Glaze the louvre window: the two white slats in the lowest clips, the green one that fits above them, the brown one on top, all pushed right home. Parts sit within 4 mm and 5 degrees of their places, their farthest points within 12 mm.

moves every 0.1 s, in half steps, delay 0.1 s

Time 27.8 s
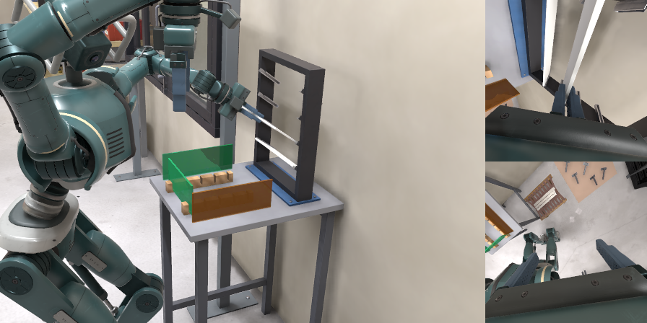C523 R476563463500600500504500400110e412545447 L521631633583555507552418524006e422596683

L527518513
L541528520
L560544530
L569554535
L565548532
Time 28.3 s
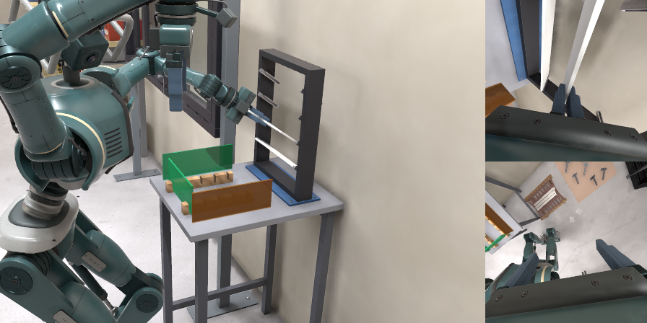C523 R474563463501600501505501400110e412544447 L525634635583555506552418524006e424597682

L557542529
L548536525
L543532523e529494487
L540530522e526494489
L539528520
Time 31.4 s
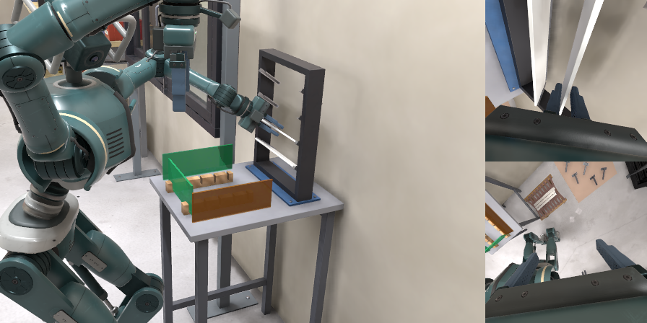C523 R476563463500600500504500400110e412545447 L535642640583555506553418524021e430597680

L419484482505520513500
L421500490507528519500
L429514497509530522500
L436520501507530523500
L436522501506532521500
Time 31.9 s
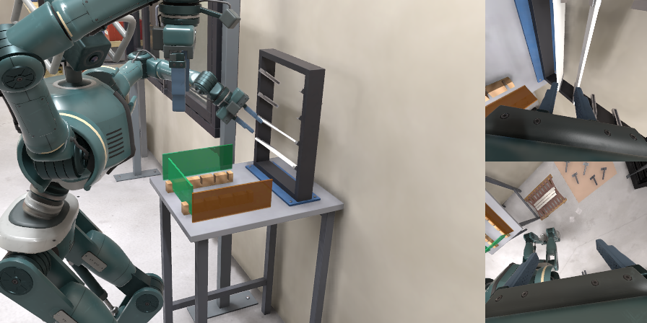C523 R475563463500600501505501400110e412545447 L516639636576565494565425510032e414601685

L436520501506532521500
L437522503507532523500
L440520506509532522500
L445520510509532522500
L450520512507532523500
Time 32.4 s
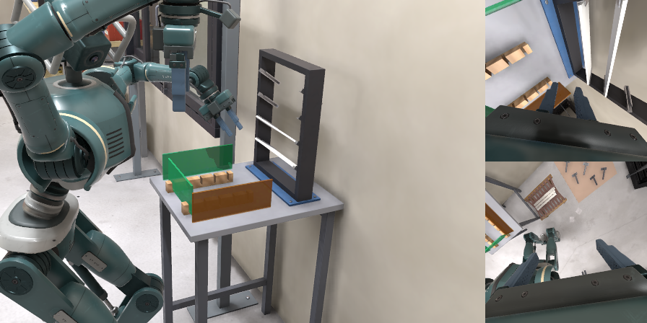C523 R475563463500600501504501400110e412545447 L500644637559578480577438487032e402607686

L453522513507532523500
L454520514509532522500
L456518515509530522500
L457518517507530523500
L461520520507530523500
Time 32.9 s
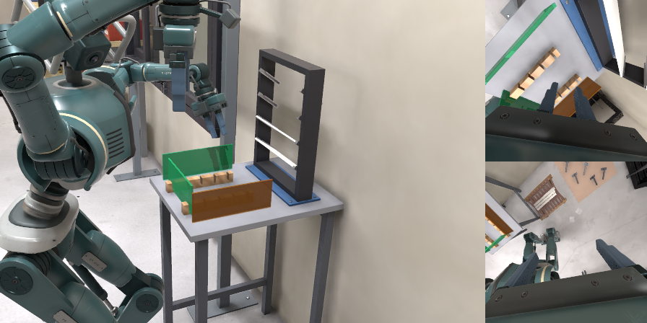C523 R475563463500600501504501400110e412545447 L487649640535590472580456459032e399609685

L462520522509532522500
L464518522508532521500
L467516523508530521500
L468516525509530522500
L468518525507530523500
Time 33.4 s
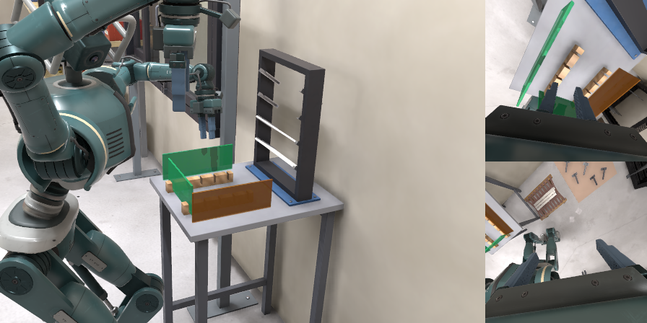C523 R475563463500600501504500400110e412545447 L476654646505596473570477433032e402608686

L471518526507532523500
L471516528509532522500
L473514527508530521500
L480512523506522517500
L486508516505518513500
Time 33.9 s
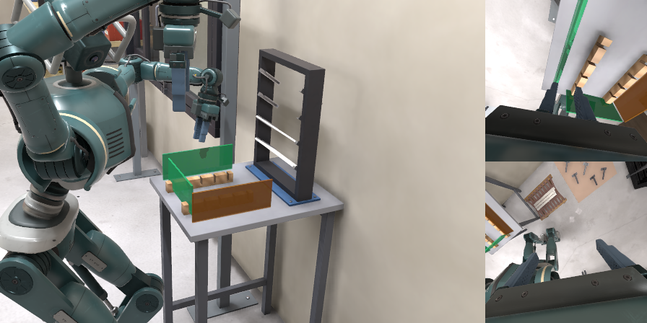C523 R475563463500600501504500400110e412545447 L467658653479596482551495414032e407605686

L493504508
hold
hold
L500500500
L500504500
L500524500
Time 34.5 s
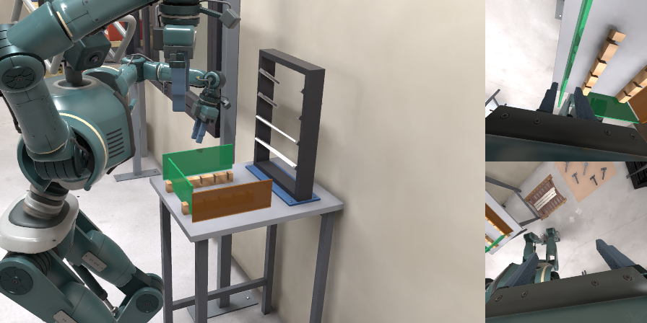C523 R475563463500600501504500400110e412545447 L466659656472595485544499410032e409605685

L498544501503500501500
L498554501
L500554500
L502550499
L502540499
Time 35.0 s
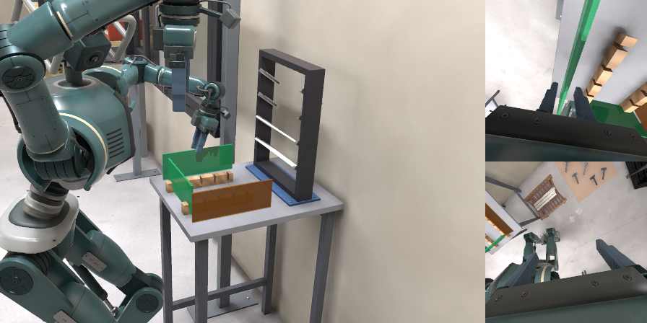C523 R475563463500600501505500400110e412545447 L465669656471595487544501410032e410606685

L500522500
hold
hold
L500500500500500500468
hold
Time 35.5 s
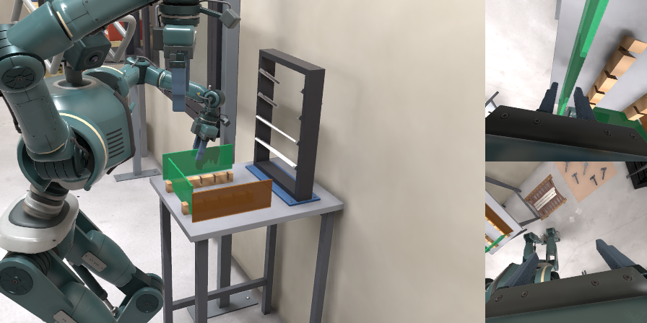C523 R475563463500600501504500400110e412545447 L465675656471595487544501410032e411606685

hold
hold
hold
hold
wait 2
L500472500
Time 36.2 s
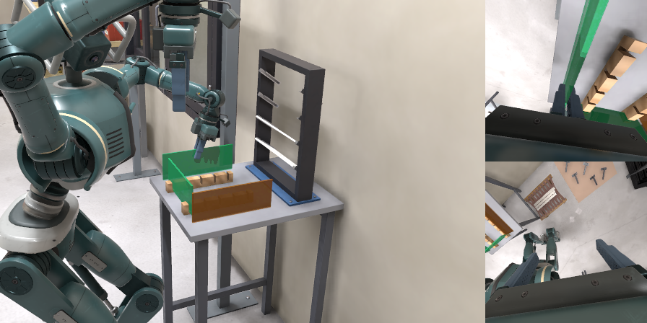C523 R475563463500600501504500400110e412545447 L465676656471595487544501410006e411606685

L500440500
L502410499
L502394499499498498500
L509390491496492493500
L516402483496484488500
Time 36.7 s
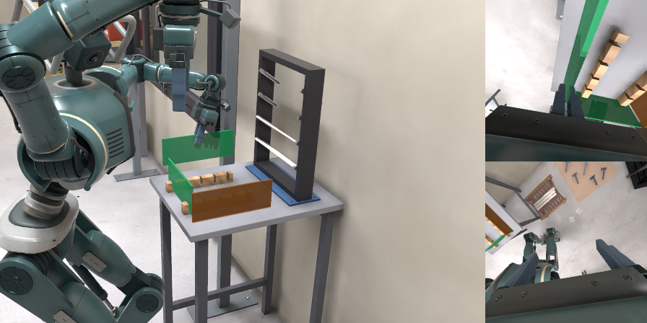C523 R475563463500600500504500400110e412545447 L466659656472595486545500410006e409605685

L521426476494476483500
L526446471492472479500
L529456472492468479500
L527460473492468479500
L527462473493470477500
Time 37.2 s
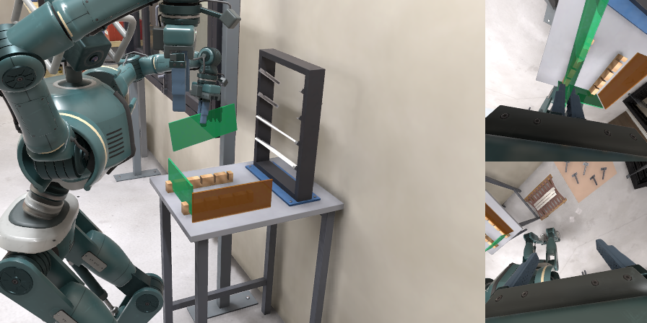C523 R475563463500600500505500400110e412545447 L472640649491597477563487423006e407604685

L529460472493470477500
L529458472491470478500
L527458473492470479500
L528458475494470479500
L528458475493470477500
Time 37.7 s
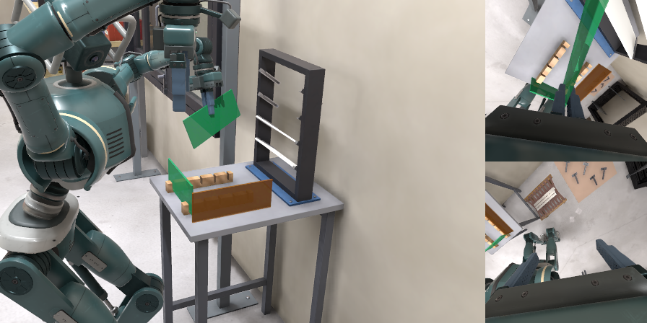C523 R475563463500600500504500400110e412545447 L479630642518594471577468445006e404604686

L528460475491470478500
L529458477491468478500
L531458478494470479500
L532460479494470479500
L535464480491470478500
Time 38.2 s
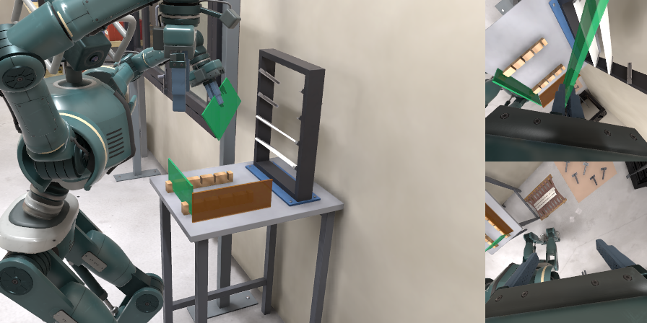C523 R475563463500600500504500400110e412545447 L487619636544586475581450471006e405603686

L536466482491470478500
L542468486493470477500
L546472488493470477500e520480495
L549476491492470479500e524472495
L555476493494470479500e531476495
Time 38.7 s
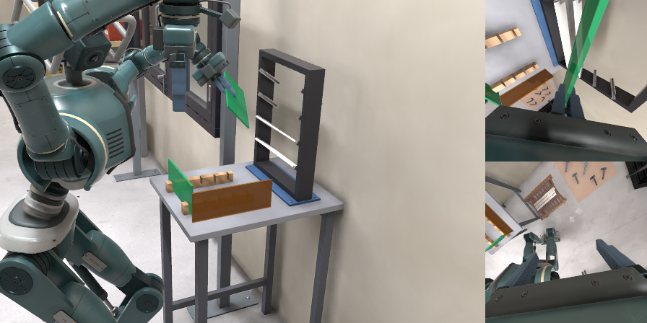C523 R475563463500600500505500400110e412544447 L498611631567573486574433498006e409600685

L561484496494470479500e537476493
L565488501493470477500e540480491
L563492504493474481500e541480488
L549498504495480485500
L529498504497488490500
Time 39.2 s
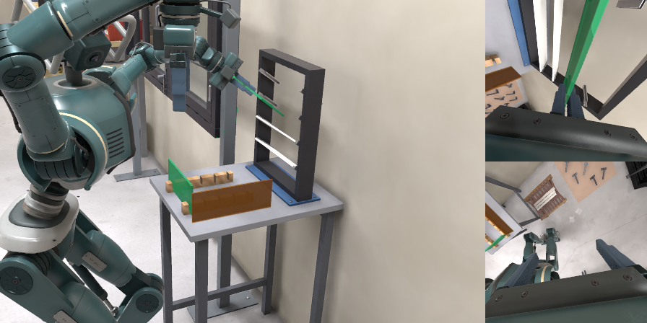C523 R475563463500600500505500400110e412545447 L515608631581559502558421521006e420594683

hold
hold
L498498501
L503500501
L510506506
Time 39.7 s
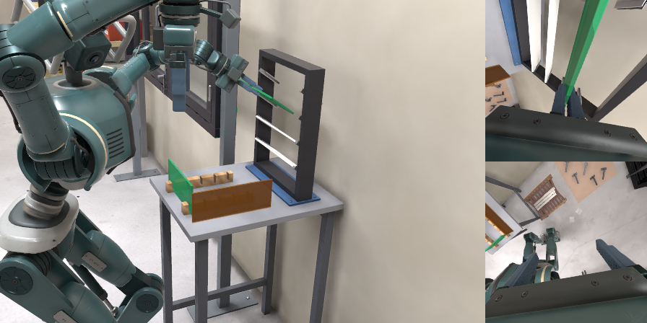C523 R475563463500600500505500400110e412545447 L518608631583556505553419525006e422593682

L519512511501500497500
L521514512
L518512509
L518510509502500499500
L521514510
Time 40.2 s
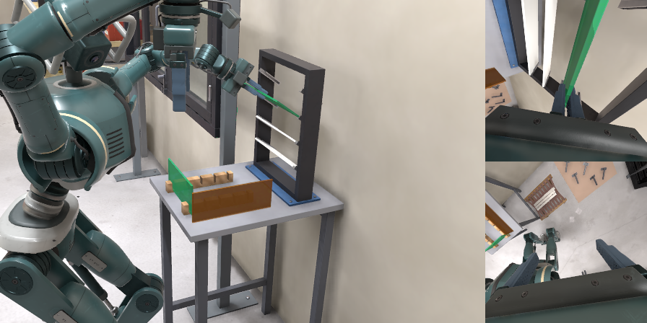C523 R475563463500600500505500400110e412545447 L523611634583555505552418525006e423594682

L527520513
L543534523
L562550534
L573560537
L571556538
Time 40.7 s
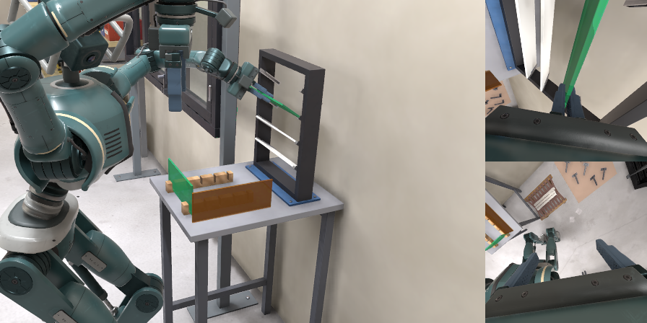C523 R474563463501600501505501400110e412545447 L527614635583555505552418524006e425594681

L562550534
L554544531
L547538528
L547536526
L545536527
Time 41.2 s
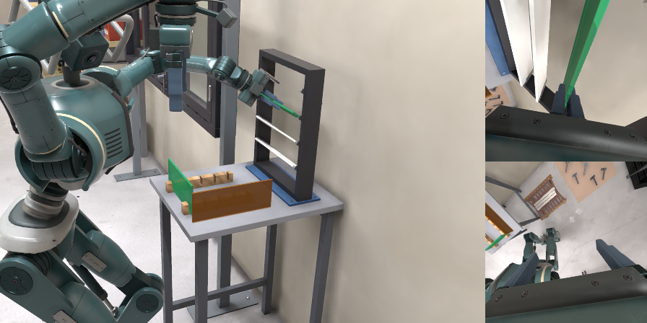C523 R474563463501600501505501400110e412545447 L536621639584555503553418524006e429596681

L544536525
L542534526
L536530522
hold
hold
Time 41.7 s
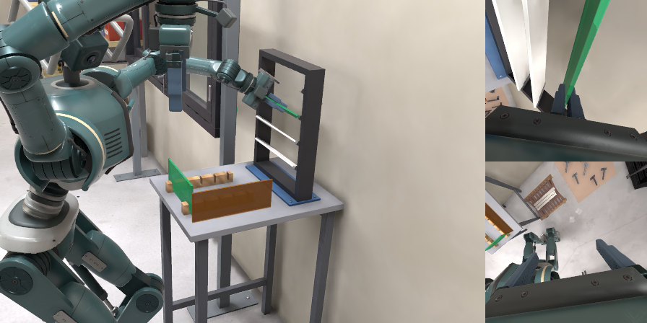C523 R474563463501600501504501400110e412545447 L539624641584555504553418524006e431596680

L520516512
L510506506502498499500e498494501
L504502503e501490497
L503500501500500500512e500498500
L503500501e502500499
hold
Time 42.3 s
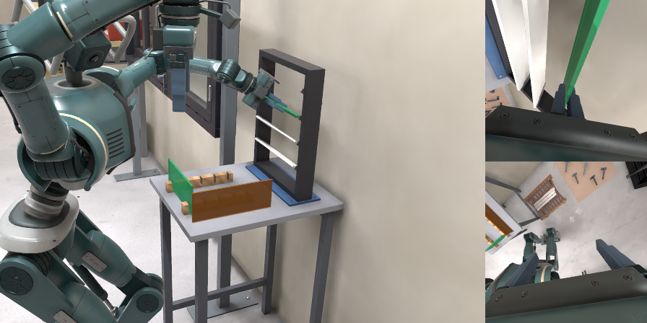C523 R475563463500600501504501400110e412545447 L539624641583555504553418524007e430595680

hold
hold
hold
hold
L477482489500500500510
L452468475501502502514
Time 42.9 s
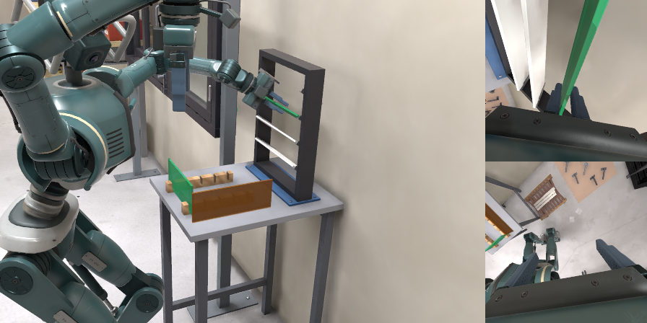C523 R475563463500600500504500400110e412545447 L540624641584555504552418524018e430595680

L436472458504510507500
L433492446506520513500
L441514445507526519500
L452530446507530523500
L457536446507532523500
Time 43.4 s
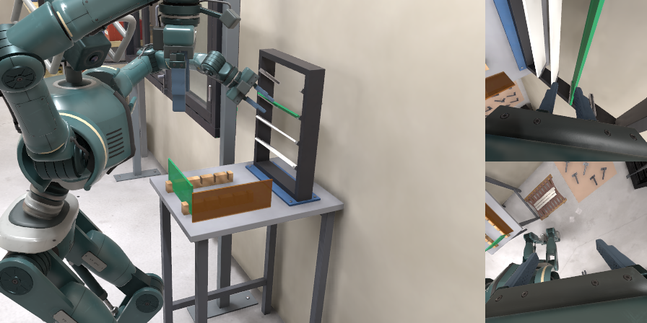C523 R475563463500600501504501400110e412545447 L526619631580560498559421516032e425595682

L458538447508532521500
L459536449508532521500
L460536451507532523500e514488493
L463534454507532523500e518484491
L467534456509530522500
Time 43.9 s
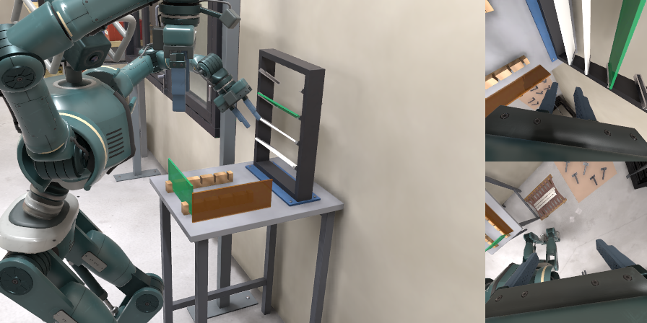C523 R475563463500600500504500400110e412545447 L513629616561577480577437488032e427594681

L469534457508530521500
L473534460506532521500
L477534462507532523500
L477534462509530522500
L479534463508530521500
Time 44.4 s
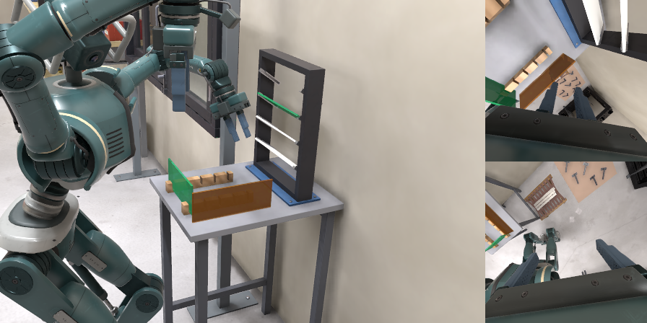C523 R475563463500600500504500400110e412544447 L506637606539588472580452464032e435591677

L483534466508532521500
L486532467509532522500
L487532469509532522500
L487532471506530521500
L488532472506530521500
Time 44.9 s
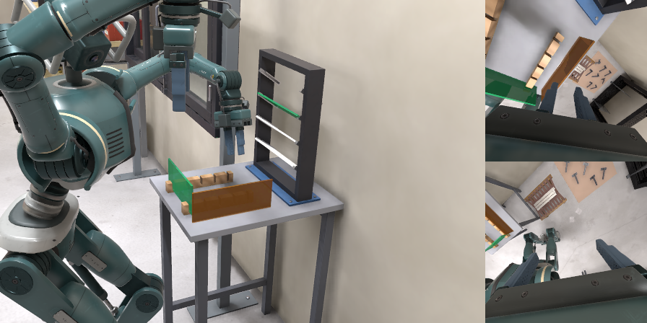C523 R475563463500600500504500400110e412544447 L501646596512595472574472438032e448590670

L491532473508530521500
L494530474508530521500e548500453
L495530476508532521500
L495528478508530521500
L497524481506524517500
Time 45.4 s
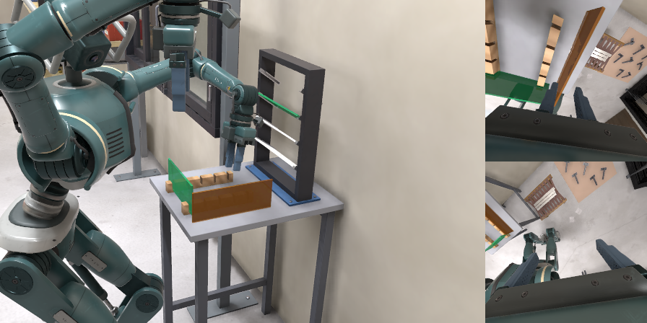C523 R475563463500600500504500400110e412544447 L498656588483596480554492416032e461591658

L498516487504516512500
L499508494503508505500
hold
hold
hold
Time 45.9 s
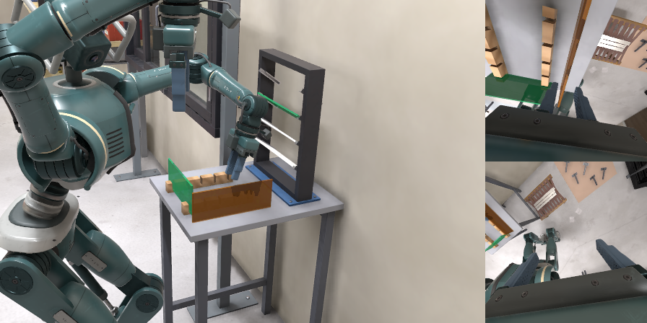C523 R475563463500600500504500400110e412544447 L497659585471595486543499410032e467594651

hold
hold
L501500502
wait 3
L500522500
L499546498501500502500
L499556498
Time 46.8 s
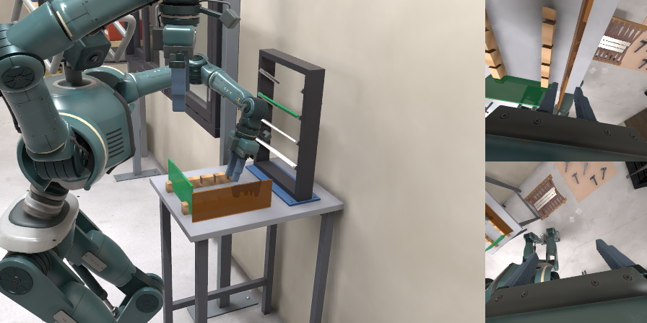C523 R475563463500600501504501400110e412544447 L497663586472595486543500410032e467594651

L500554500
L500550500
L500542500
L500524500
hold
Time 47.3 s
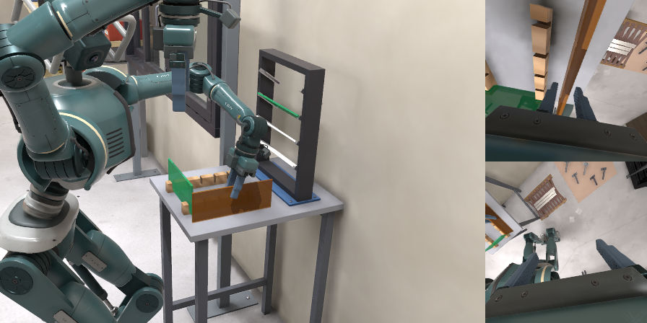C523 R475563463500600501504500400110e412544447 L497675585471595486543500410032e469601650

hold
L500498500500500500468
hold
hold
L500500500
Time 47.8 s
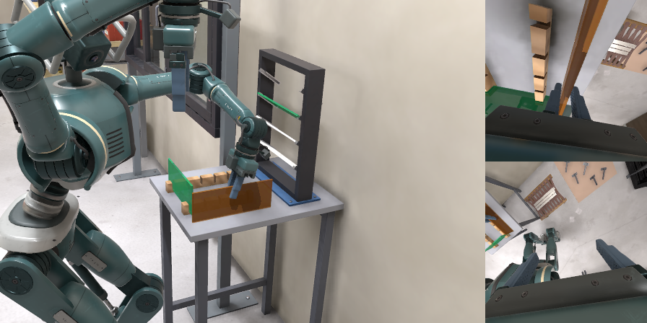C523 R475563463500600501504500400110e412544447 L497676585471595486543500410019e469602650

hold
hold
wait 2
L500472500e496478502
L500440500
L501406502500496496500
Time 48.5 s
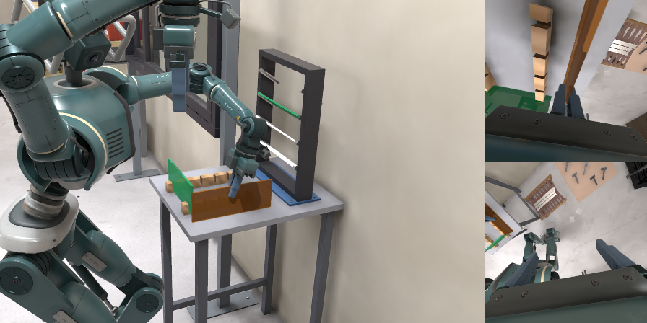C523 R476563463500600500504500400110e412545447 L497674586471595486543500410006e468600650

L501392506498490492500
L500400513495482487500
L498418519493474481500
L497434521492470479500e448470548
L500436522492470479500e447476547
